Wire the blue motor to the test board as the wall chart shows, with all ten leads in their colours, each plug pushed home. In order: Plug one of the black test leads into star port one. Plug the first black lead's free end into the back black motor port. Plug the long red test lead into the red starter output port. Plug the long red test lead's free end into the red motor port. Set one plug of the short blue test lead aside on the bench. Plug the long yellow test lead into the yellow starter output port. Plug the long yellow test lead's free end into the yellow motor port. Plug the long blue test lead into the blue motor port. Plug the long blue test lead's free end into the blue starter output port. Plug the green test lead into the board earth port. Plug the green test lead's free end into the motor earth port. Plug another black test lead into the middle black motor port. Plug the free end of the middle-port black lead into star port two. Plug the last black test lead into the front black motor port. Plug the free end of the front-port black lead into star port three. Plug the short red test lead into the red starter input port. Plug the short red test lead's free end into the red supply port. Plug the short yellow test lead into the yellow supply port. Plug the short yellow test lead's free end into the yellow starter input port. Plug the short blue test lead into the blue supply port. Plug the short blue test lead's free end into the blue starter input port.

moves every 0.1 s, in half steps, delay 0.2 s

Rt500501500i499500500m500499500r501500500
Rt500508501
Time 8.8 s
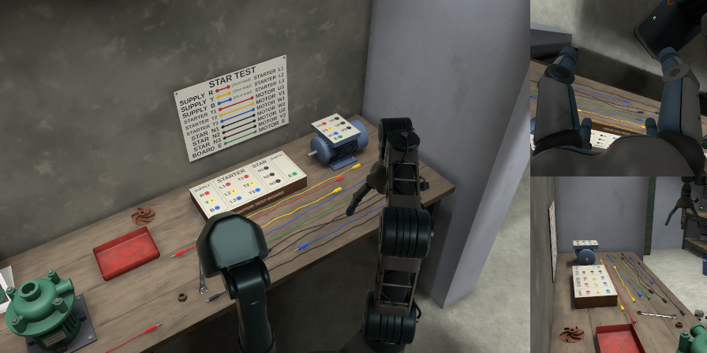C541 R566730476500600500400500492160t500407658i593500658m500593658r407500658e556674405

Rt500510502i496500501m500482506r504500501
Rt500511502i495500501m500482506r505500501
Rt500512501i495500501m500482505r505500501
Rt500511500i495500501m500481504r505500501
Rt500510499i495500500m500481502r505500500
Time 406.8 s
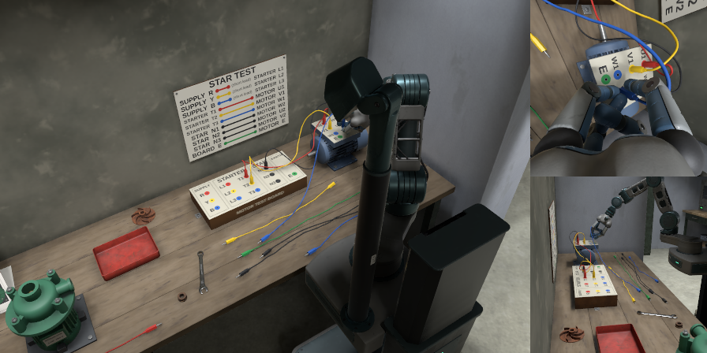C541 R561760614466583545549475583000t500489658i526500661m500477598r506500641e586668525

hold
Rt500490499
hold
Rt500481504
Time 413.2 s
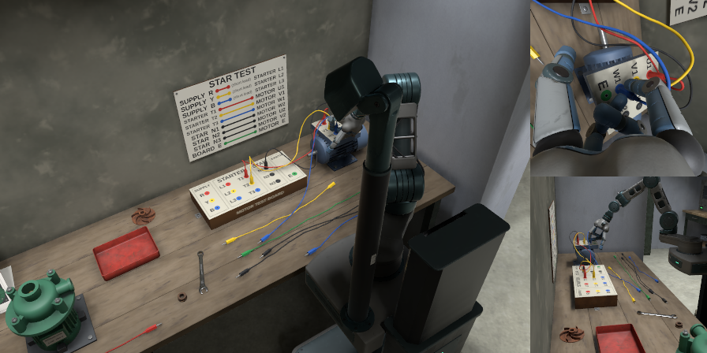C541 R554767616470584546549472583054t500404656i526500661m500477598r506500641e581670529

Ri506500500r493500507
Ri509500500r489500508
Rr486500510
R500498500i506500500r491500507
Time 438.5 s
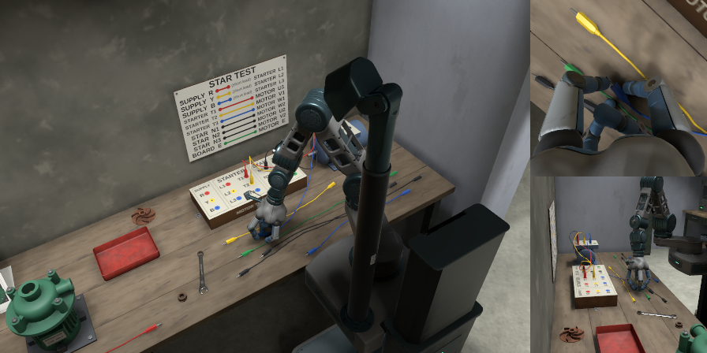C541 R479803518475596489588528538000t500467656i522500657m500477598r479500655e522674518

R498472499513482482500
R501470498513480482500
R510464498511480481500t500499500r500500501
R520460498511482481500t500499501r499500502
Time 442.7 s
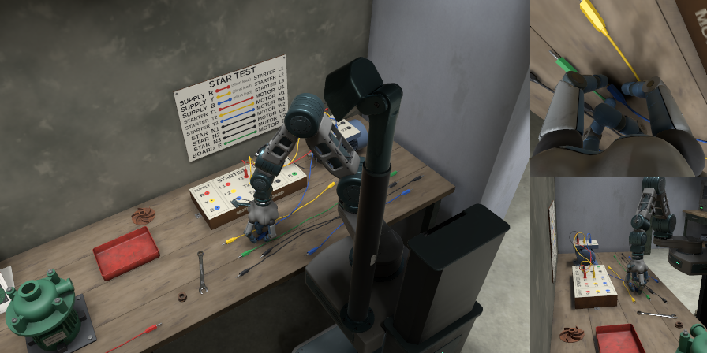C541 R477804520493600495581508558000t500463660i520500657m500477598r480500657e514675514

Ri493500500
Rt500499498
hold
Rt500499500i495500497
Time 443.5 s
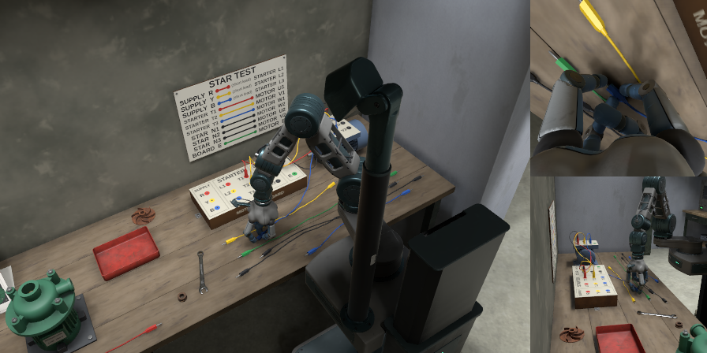C541 R477804520493600496581508559000t500461659i516500658m500477598r488500654e514675513

Rt500501500
Ri497500499
Rt500502501i494500500
Ri493500500r511500495
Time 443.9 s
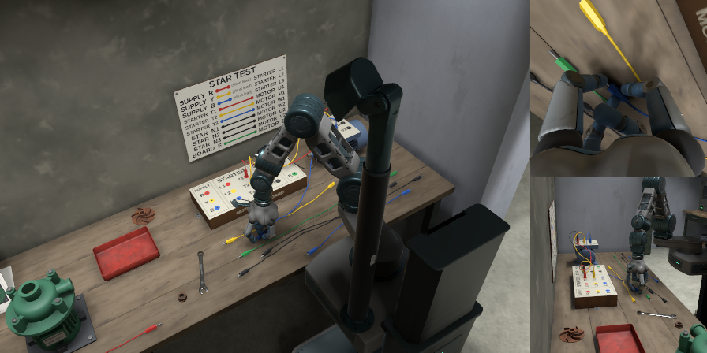C541 R477804520493600496581508559000t500462659i519500657m500477598r490500654e514676513

Ri493500500r513500493
Rt500501499i493500499
Ri491500498
Rt500500498i490500497
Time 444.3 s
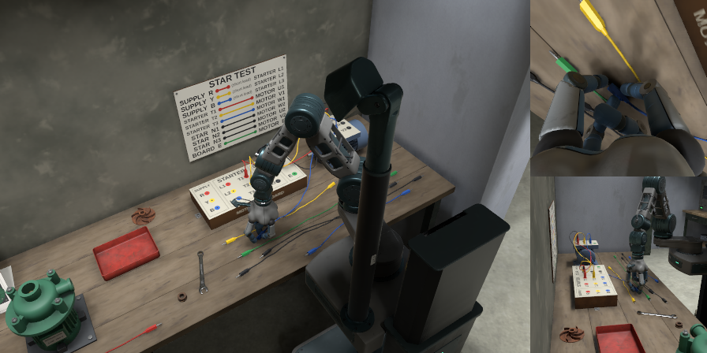C541 R477804520493600496581508558000t500463660i518500659m500477598r491500654e514675513

Rt500499499i488500495
Rt500499500i489500494
Rt500499501i491500495
Ri493500496
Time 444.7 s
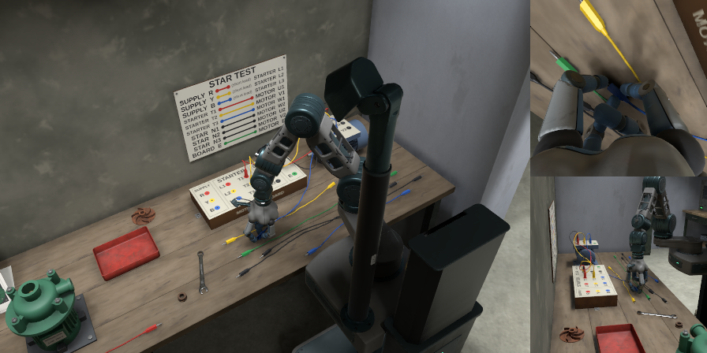C541 R477804520493600496581508558000t500463658i517500659m500477598r491500654e514675513

Ri492500495
hold
Ri490500494
Ri487500494
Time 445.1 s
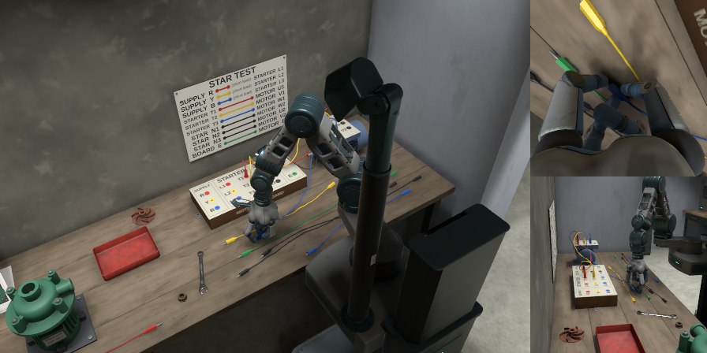C541 R477804520493600496581508559000t500462659i518500658m500477598r492500653e514675513

R502502501i486500494
R502488501500500497500i487500495
R500470500i488500495
R498460499498500499500i487500495
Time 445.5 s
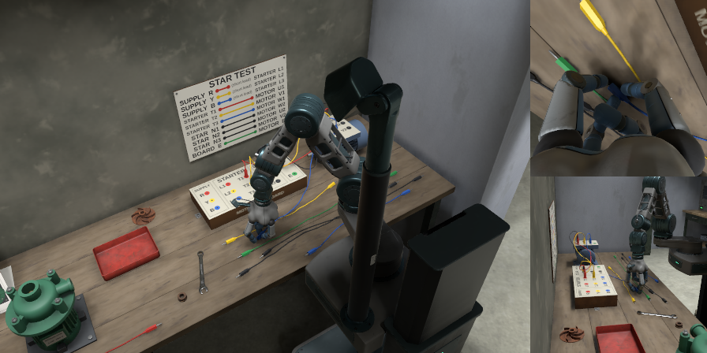C541 R477804520493600496581508559000t500462659i519500658m500477598r492500653e514675513

R500460500
R499476502
hold
hold
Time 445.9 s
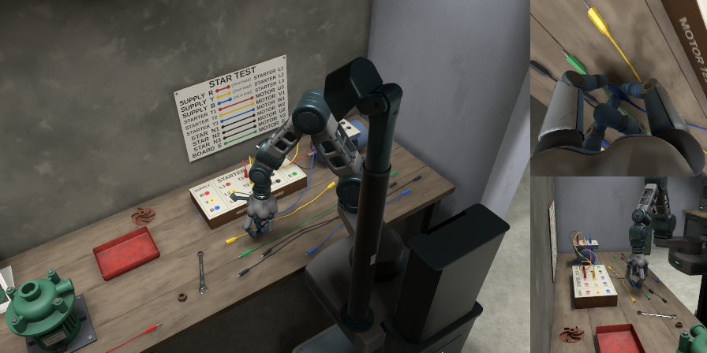C541 R477796520494600495581507558000t500462659i519500659m500477598r493500653e519672512

hold
Rt500514498i495500497r512500492
Rt500514501i493500496r515500490
Rt500513501i491500495
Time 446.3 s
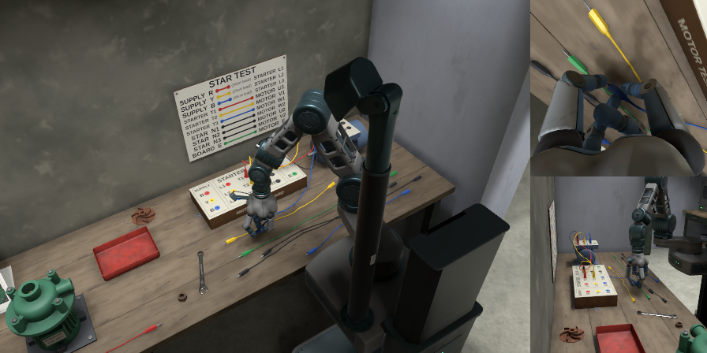C541 R477796520494600495581507558000t500463659i519500659m500477598r493500653e520671512

Rt500511502i486500494r511500492
Rt500513499i483500492
Rt500517496i483500493
Rt500521491r507500495
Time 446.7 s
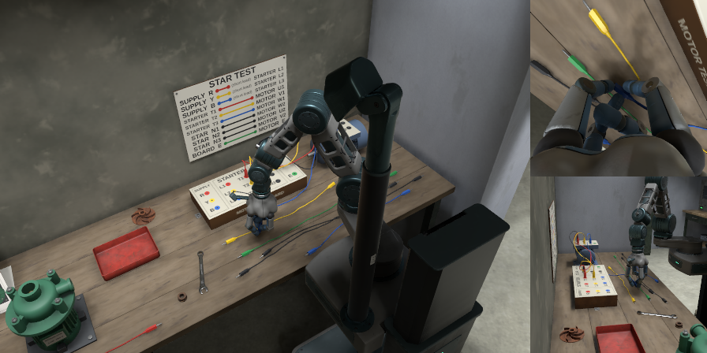C541 R477796520494600495581507558000t500478661i523500660m500477598r500500648e520671512

Rt500500497
Rt500492498
Rt500494497r506500496
hold
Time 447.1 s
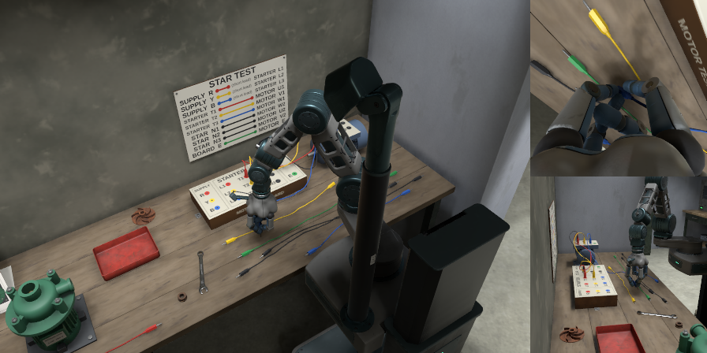C541 R477796520494600495581507558000t500485658i523500660m500477598r501500647e520671512

Rt500502500
Rt500503501
hold
hold
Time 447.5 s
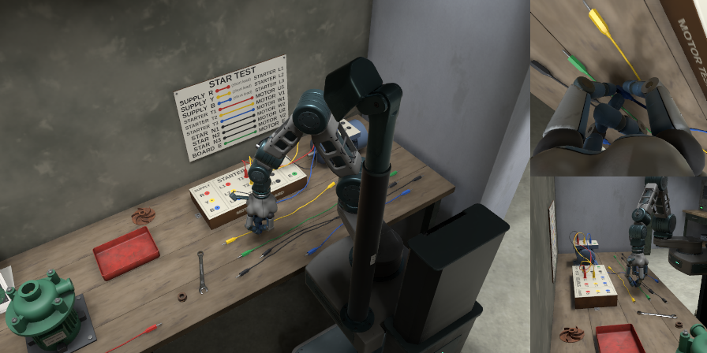C541 R477796520494600495581507558000t500482656i523500660m500477598r500500648e520671512

hold
hold
hold
R501488498504494501500
R502472501507486504500
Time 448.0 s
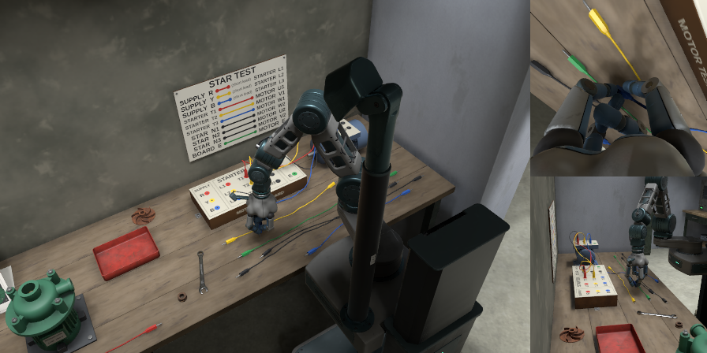C541 R477796520494600495581507558000t500484657i523500660m500477598r500500648e520671512

R504456508511478509500
R506444518514472512500
R508436530515468510500
R508434540516468508500
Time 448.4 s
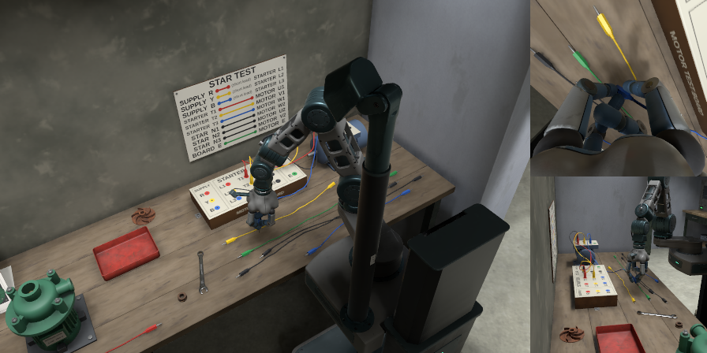C541 R477789521490600500573507568000t500484657i523500660m500477598r500500648e525668509

R509438549519468508500
R507444550519468508500
R505452559519470508500
R502462567519470505500
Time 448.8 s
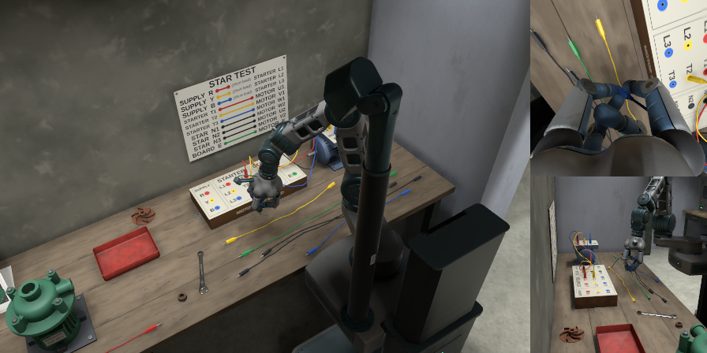C541 R479775530482598510554501584000t500484657i523500660m500477598r500500648e540664507

R501472574520470507500
R501480574522470505500
R505490575522472505500
R508502572522472505500
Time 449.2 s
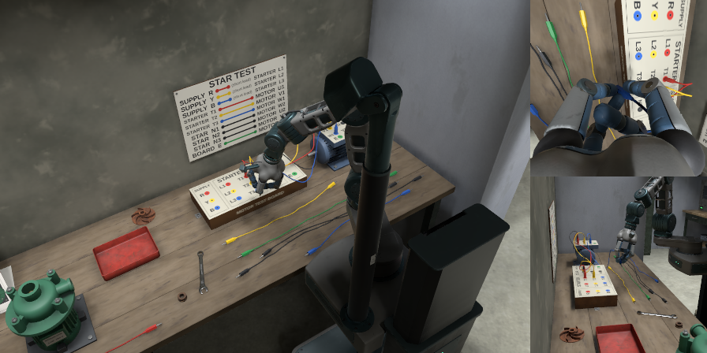C541 R479768545474595519534491594000t500484657i523500660m500477598r500500648e548663507

R513520566523472504500
R518534557526472503500
R515542536526472503500
R510540516524472502500
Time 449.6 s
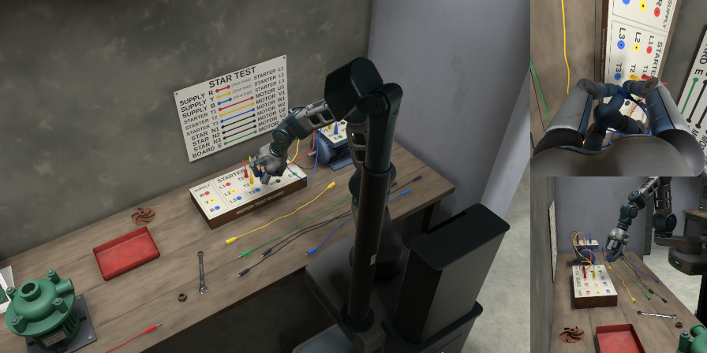C541 R481769560466590528514476596000t500484657i523500660m500477598r500500648e549664511

R505530504520478501500
R503520500514486502500
R501510498
hold
